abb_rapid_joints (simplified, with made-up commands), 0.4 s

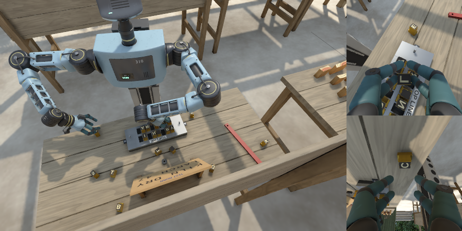R joints 78 102 -103 131 -71 68 -4, 249 -277 949, -21 50 -84, -92 -40 0, 41, tips 19 -29 131, 19 29 131, -19 29 131, -19 -29 131. L joints 91 23 -107 116 -75 101 129, 271 123 977, -33 45 -83, 81 59 0, 4, tips 19 12 128, 19 -8 127, -19 -20 130, -19 20 131. Torso joints 762. Base. Camera 780 123 1791, -54 5 -84, 11 99 -1
T_ROB_R: MoveAbsJ [77.6,101.9,-103.2,131.3,-70.5,68.2,-4.4], v10, fine, tool0;
T_ROB_R: g_MoveTo 41.1;
T_ROB_R: Set_thumb [18.6,-28.7,131.2];
T_ROB_R: Set_index [18.6,28.6,131.1];
T_ROB_R: Set_middle [-18.6,28.9,131.2];
T_ROB_R: Set_ring [-18.6,-29.0,131.0];
T_ROB_L: MoveAbsJ [90.8,23.0,-107.4,115.9,-75.4,100.9,129.1], v10, fine, tool0;
T_ROB_L: g_MoveTo 3.9;
T_ROB_L: Set_thumb [18.6,12.0,128.4];
T_ROB_L: Set_index [18.6,-8.1,127.4];
T_ROB_L: Set_middle [-18.6,-19.7,130.3];
T_ROB_L: Set_ring [-18.6,19.8,130.6];
Set_torso [761.5];
Set_base [0.0,0.0,0.0];

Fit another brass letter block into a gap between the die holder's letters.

T_ROB_R: MoveAbsJ [78.6,102.3,-104.2,130.8,-70.0,68.9,-5.7], v20, fine, tool0;
T_ROB_R: Set_thumb [18.6,-28.9,131.2];
T_ROB_R: Set_index [18.6,28.9,131.2];
T_ROB_R: Set_middle [-18.6,29.2,131.3];
T_ROB_R: Set_ring [-18.6,-29.3,131.0];
T_ROB_L: MoveAbsJ [96.7,-0.3,-110.8,98.0,-75.7,100.1,107.9], v300, fine, tool0;
T_ROB_L: g_MoveTo 3.2;
T_ROB_L: Set_thumb [18.6,12.5,128.3];
T_ROB_L: Set_index [18.6,-8.0,127.0];
T_ROB_L: Set_middle [-18.6,-9.1,126.9];
T_ROB_L: Set_ring [-18.6,8.3,126.8];
Set_torso [757.8];
Set_base [0.0,-0.1,0.0];
